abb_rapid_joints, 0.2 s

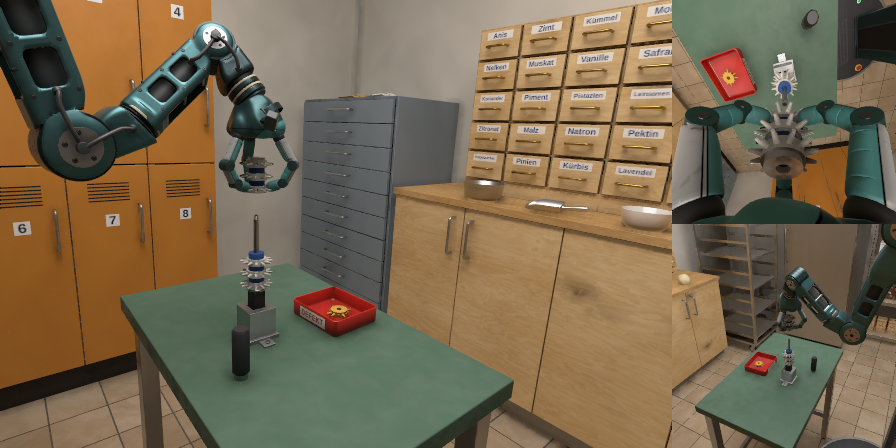R joints 0 8 126 -30 -103 -146, 422 -51 278, 1 0 -100, -66 75 -1, 36, tips 0 -26 137, 23 13 137, -23 13 137. Torso joints 811. Base. Camera 25 -658 391, 68 69 -23, 72 -69 4
MoveAbsJ [-0.5,7.8,126.1,-30.0,-102.8,-146.1], vmax, fine, tool0;
g_MoveTo 35.6;
Set_thumb [0.0,-25.8,137.4];
Set_index [22.8,13.1,137.1];
Set_middle [-22.7,13.1,137.2];
Set_torso [811.3];
Set_base [0.0,0.0,0.0];

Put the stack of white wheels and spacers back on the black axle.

MoveAbsJ [-0.5,7.7,126.3,-30.1,-102.8,-146.0], vmax, fine, tool0;
g_MoveTo 20.3;
Set_thumb [0.0,-14.9,131.3];
Set_index [9.8,5.1,129.0];
Set_middle [-9.8,5.1,129.1];
